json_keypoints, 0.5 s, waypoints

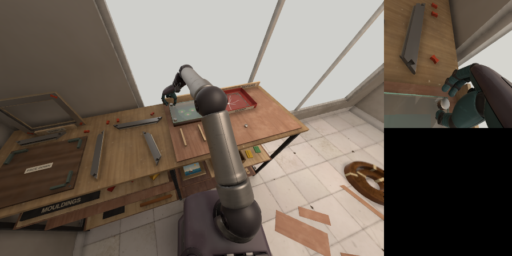R 677 257 72, -1 -2 -100, 22 98 -2, 33, tips 15 23 124, 24 71 125, 6 71 125, -10 40 66, -22 39 60. Base. Camera 20 151 609, 64 -3 -77, -5 -100 0
{"arm": {"points": [677.6, 259.4, 191.6, 671.2, 231.7, 72.1, 682.7, 283.2, 71.2], "thumb": [15.3, 23.0, 124.3], "index": [24.0, 70.9, 124.9], "middle": [6.1, 70.6, 125.0], "ring": [-9.9, 40.1, 65.7], "little": [-21.5, 39.1, 59.6]}, "base": [0.0, 0.0, 0.000]}

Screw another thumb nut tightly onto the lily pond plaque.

{"arm": {"points": [677.9, 253.8, 188.2, 679.4, 244.2, 68.2, 675.9, 263.9, 68.3], "thumb": [17.1, 50.5, 116.5], "index": [22.5, 55.4, 121.9], "middle": [5.6, 54.9, 121.0], "ring": [-9.9, 40.1, 62.7], "little": [-20.5, 39.1, 56.6]}, "base": [0.0, -0.1, -0.001]}
